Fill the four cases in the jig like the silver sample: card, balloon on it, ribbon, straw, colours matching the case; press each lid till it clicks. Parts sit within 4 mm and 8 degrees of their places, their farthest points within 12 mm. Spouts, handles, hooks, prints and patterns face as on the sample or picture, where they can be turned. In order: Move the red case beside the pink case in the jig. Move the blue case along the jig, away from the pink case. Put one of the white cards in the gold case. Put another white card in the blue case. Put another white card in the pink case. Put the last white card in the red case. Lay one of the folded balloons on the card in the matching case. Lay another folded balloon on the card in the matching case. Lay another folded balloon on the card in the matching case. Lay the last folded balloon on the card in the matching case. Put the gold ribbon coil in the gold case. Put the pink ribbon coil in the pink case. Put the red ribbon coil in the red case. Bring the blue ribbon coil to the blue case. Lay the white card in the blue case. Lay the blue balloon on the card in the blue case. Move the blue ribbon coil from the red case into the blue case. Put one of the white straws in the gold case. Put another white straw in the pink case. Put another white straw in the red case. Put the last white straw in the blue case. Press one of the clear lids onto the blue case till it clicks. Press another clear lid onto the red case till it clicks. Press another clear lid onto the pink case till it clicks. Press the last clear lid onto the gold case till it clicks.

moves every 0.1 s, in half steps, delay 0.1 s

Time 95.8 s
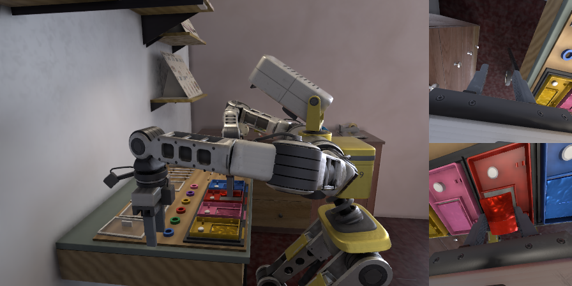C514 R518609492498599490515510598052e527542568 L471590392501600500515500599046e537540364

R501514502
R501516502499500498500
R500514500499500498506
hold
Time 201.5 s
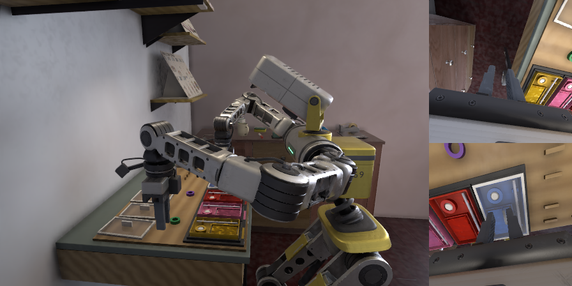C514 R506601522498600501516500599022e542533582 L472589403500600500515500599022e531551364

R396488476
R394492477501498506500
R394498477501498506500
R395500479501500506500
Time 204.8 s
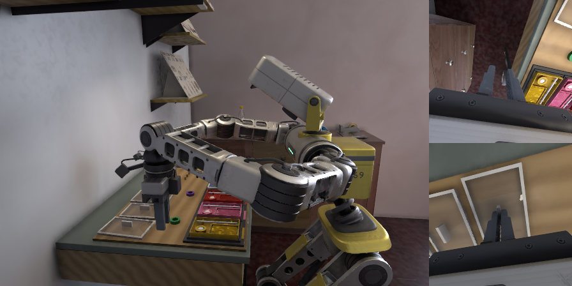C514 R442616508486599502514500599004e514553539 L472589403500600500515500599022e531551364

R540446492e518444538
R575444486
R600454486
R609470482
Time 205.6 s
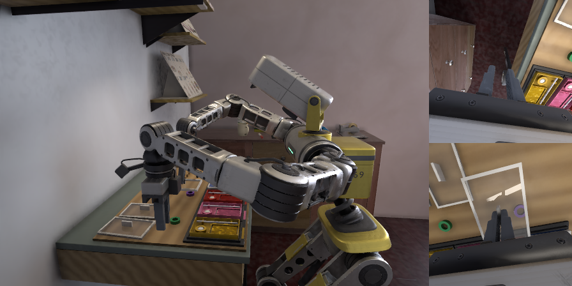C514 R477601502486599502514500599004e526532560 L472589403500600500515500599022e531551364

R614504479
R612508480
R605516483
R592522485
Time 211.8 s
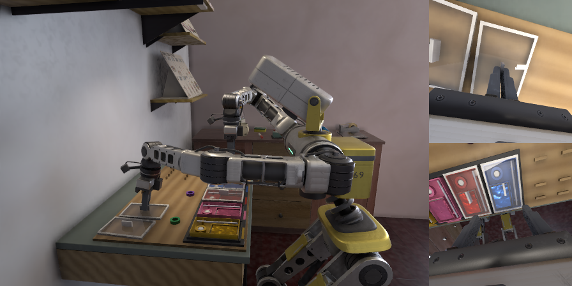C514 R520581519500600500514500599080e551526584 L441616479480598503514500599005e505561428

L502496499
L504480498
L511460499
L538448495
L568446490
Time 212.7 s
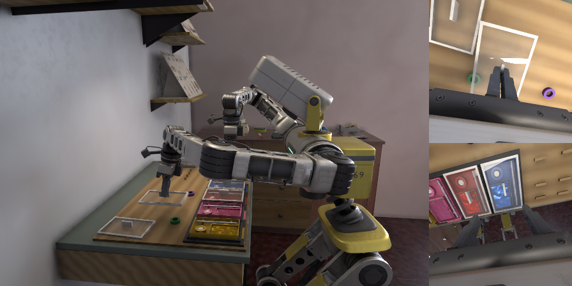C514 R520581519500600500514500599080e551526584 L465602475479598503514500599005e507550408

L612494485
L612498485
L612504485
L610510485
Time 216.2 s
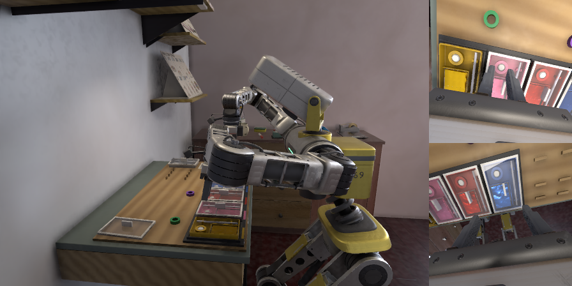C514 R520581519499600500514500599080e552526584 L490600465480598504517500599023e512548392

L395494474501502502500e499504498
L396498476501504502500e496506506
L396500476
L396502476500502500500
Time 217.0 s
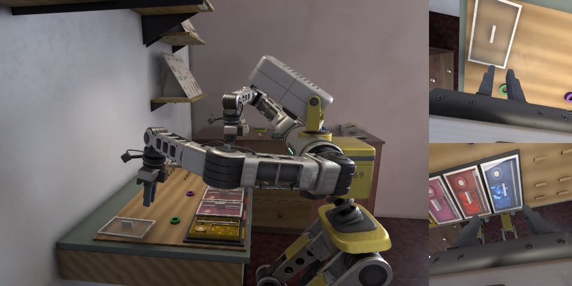C514 R520581519499600500514500599080e552526584 L445601454480598505521499598023e508552401

L416522482
L448528489
L477528498
L494518501
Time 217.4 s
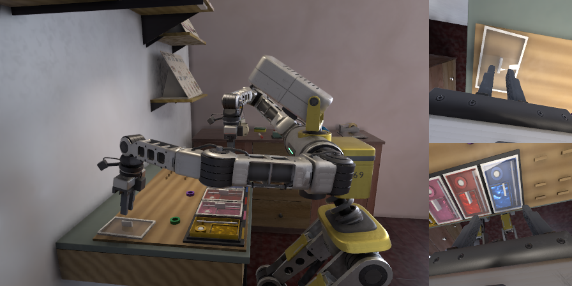C514 R520581519499600500514500599080e551526584 L433606451480598505522499598023e505556410

hold
L500502500500500500500
hold
L501500502
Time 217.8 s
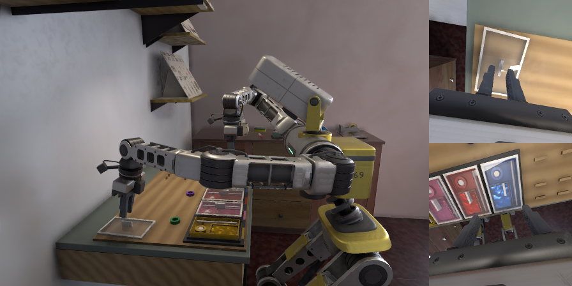C514 R520581519500600500514500599080e551526584 L433607451480598505522500597023e505557410

hold
hold
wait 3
L499514503
L499530503
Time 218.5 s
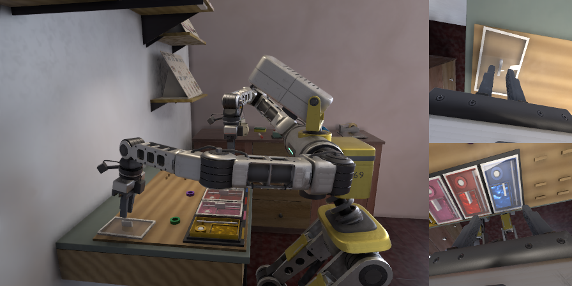C514 R520581519500600500514500599080e551526584 L433607452480598505522500597023e505557411

L500540500
L501538497
L500530500
L500520500
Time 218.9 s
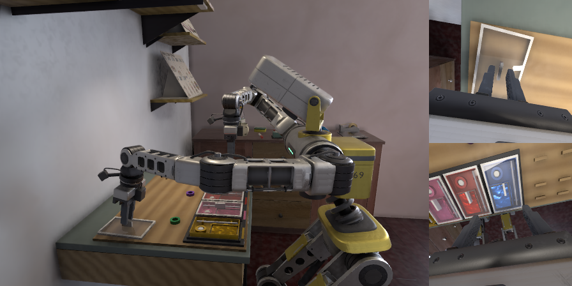C514 R520581519500600500514500599080e552526584 L433615452480598505522500597023e505561410

hold
L500502500
L500500500500500500478
hold
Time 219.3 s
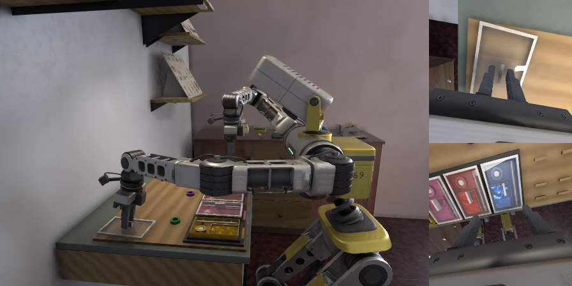C514 R520581519500600500514500599080e552526584 L433616452480598505522500597023e505561410

hold
hold
L500496500
L502482499
L508466498
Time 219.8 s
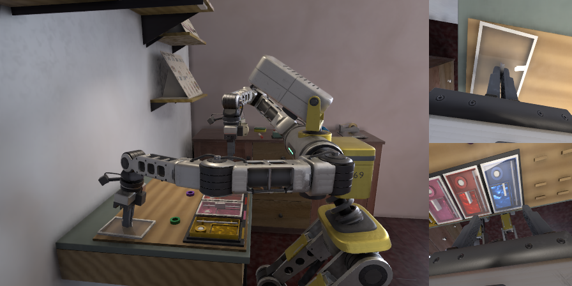C514 R520581519500600500514500599080e551526584 L433616452480598505522500597005e505561410

L531452496
L559448494500498500500
L581454488500496500500
L595468486499496498500
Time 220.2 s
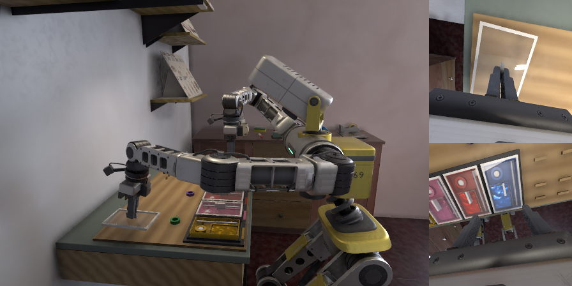C514 R520581519500600500514500599080e551526584 L442606451479598505521500598005e508555399

L600480486499496498500
L601486485e533482434
L602490487501496497500e534484440
L604494486
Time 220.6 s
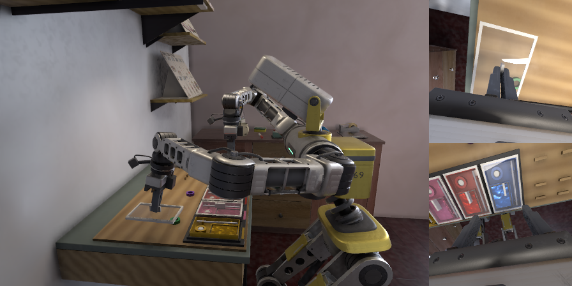C514 R520581519500600500514500599080e552526584 L462601448479598504519500598005e515551384

L604498486499496498500
L604502486
L602506487500496500500
L600512486
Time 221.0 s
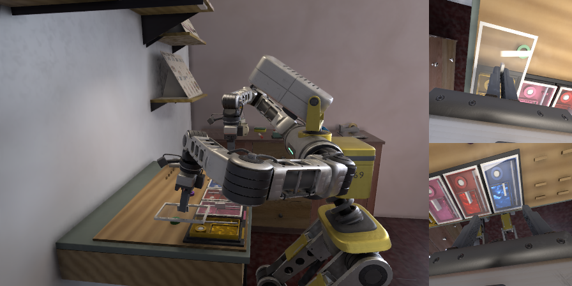C514 R520581519500600500514500599080e552526584 L484601445479598504517500599005e522551374

L592518488501496497500
L577524490e519500480
L548528495e510504489
L521528497
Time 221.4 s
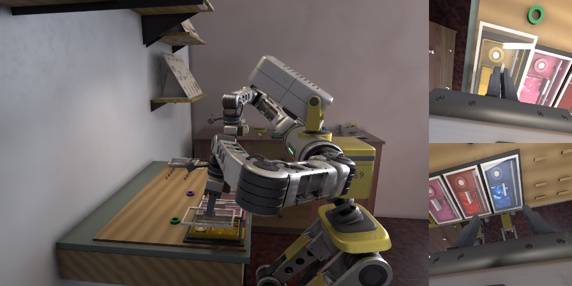C514 R520581519500600500514500599080e552526584 L502605443479598504514499599005e526552369

L504520500
hold
L500500500
hold
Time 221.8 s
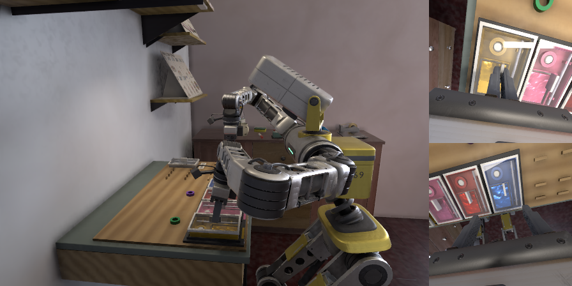C514 R520581519500600500514500599080e552526584 L503608442480598504514499599005e526553369

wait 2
L500502500498500501500
L502506499
L502510499
L500514500
L500520500
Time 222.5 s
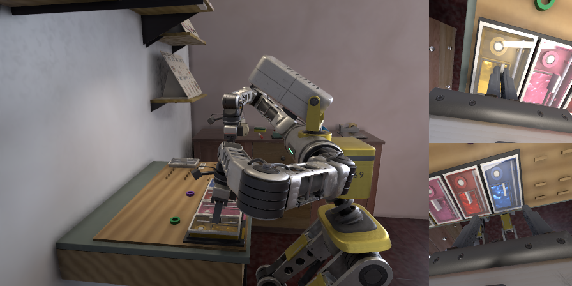C514 R520581519500600500514500599080e551526584 L503610442479598503514500599005e525554369

L500522500
L500520500
hold
hold
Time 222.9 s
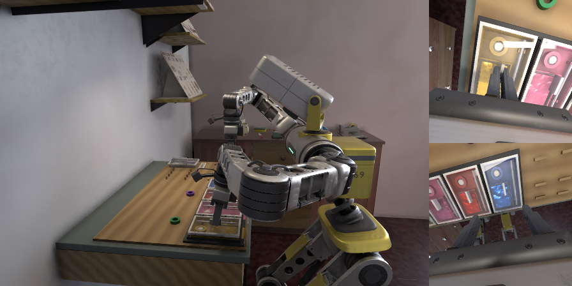C514 R520581519499600500514500599080e551526584 L503611442479598503514500599005e525554369

hold
L500510500
L500502500500500500518
L500500500
hold
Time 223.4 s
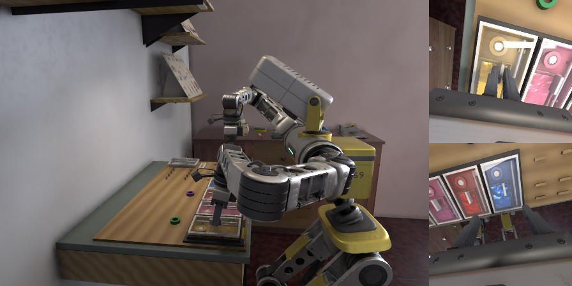C514 R520582519500600500514500599080e552526584 L503611442480598503514500599023e525554369

hold
L500496500
L500478500
L501456497499500498540
L504430489498498490540
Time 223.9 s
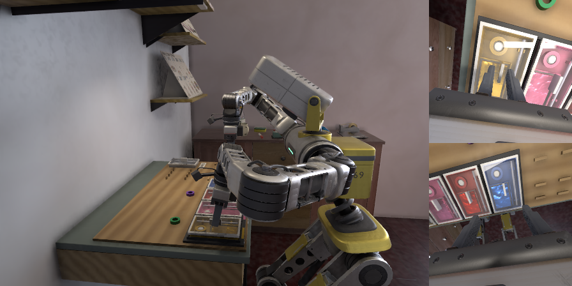C514 R520581519499600500514500599080e552526584 L503608442479598503514500599023e526552369

L508410481497500479540
L513404472496500473524e514460498
L518412467496500473500e516464497
L515436471498500481500
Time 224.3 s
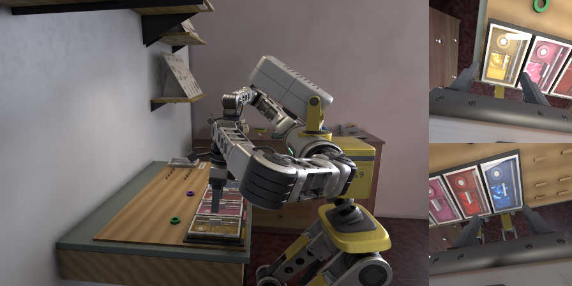C514 R520581519500600500514500599080e551526584 L505589438494600501514500599080e529545369

L510460480
L504480489
L501494497
hold
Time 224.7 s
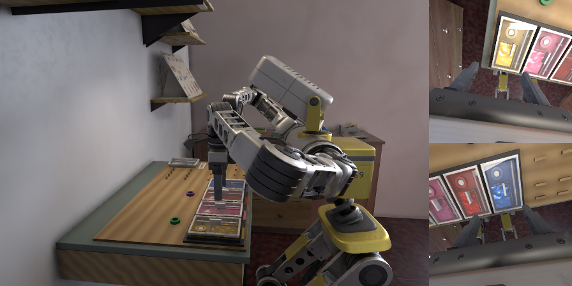C514 R520581519500600500514500599080e552526584 L507581434500600500514500599080e530543368

hold
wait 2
L500502500
hold
hold
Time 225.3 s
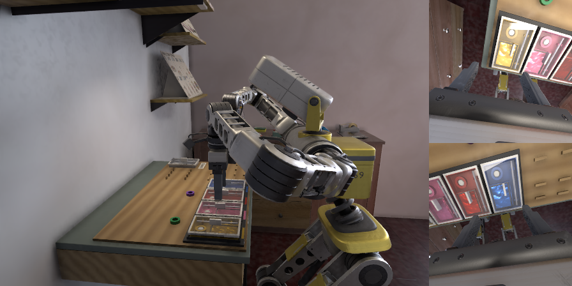C514 R520581519500600500514500599080e552526584 L507582434500600500514500599080e530543368

hold
hold
hold
hold
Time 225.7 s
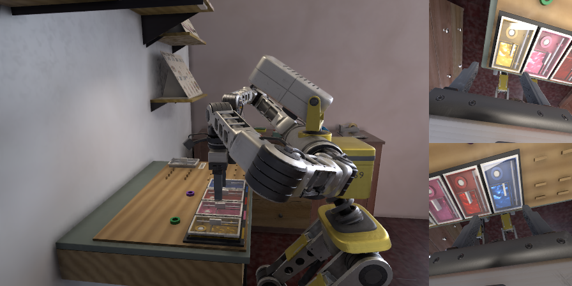C514 R520581519500600500514500599080e552526584 L507582434500600500514500599080e530543368

hold
hold
hold
hold
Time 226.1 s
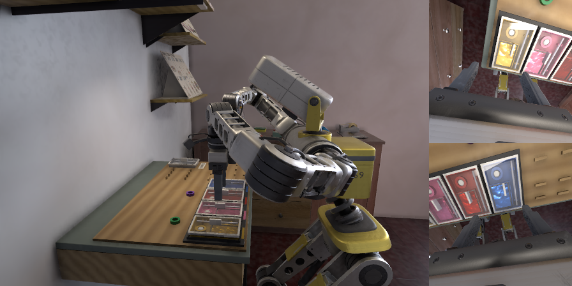C514 R520581519500600500514500599080e552526584 L507582434500600500514500599080e530543368

done
